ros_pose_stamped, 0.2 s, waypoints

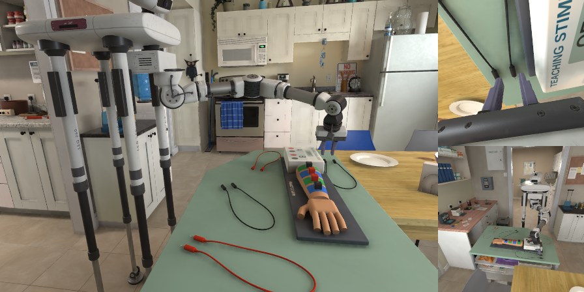R 905 58 54, 2 34 -94, -100 5 -1, 28. Base. Camera 625 -1049 392, -17 95 -27, 99 17 -3
pose: {position: {x: 0.9054, y: 0.0583, z: 0.0544}, orientation: {x: -0.681, y: 0.712, z: 0.115, w: 0.127}}
gripper: {position: 0.0283}
base: {forward: 0.0000, left: 0.0000, turn_left: 0.000}

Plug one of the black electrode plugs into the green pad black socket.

pose: {position: {x: 0.9033, y: 0.0661, z: 0.0337}, orientation: {x: -0.681, y: 0.712, z: 0.115, w: 0.126}}
base: {forward: -0.0002, left: 0.0000, turn_left: 0.000}
